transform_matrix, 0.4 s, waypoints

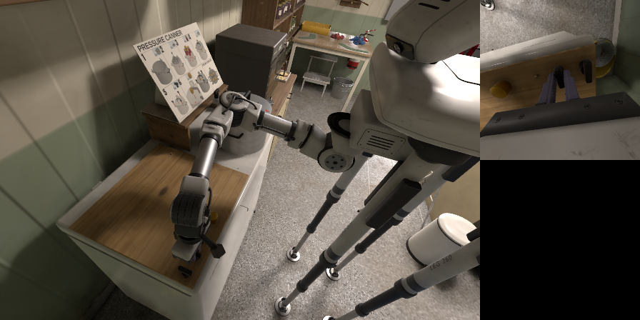R 542 393 896, 0 0 -100, 1 100 0, 16. Base. Camera 380 608 1528, 20 -69 -69, -93 -36 9
matrix: -1.000 0.012 0.003 0.542 0.012 1.000 0.005 0.393 -0.003 0.005 -1.000 0.896; gripper: 0.016
base: 0.000 0.000 0.000

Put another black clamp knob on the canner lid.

matrix: -1.000 0.004 0.002 0.542 0.004 1.000 0.006 0.393 -0.002 0.006 -1.000 0.903; gripper: 0.000
